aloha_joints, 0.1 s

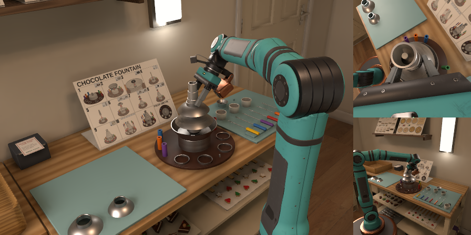R joints 42 -8 109 34 88 74, 505 -232 207, 29 50 -82, 86 -50 0, 52. Camera -136 676 729, 56 -69 -47, -79 -61 -5
[0.735, -0.137, 1.906, 0.599, 1.528, 1.288, 0.47]

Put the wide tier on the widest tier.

[0.734, -0.135, 1.915, 0.598, 1.518, 1.282, 0.39]
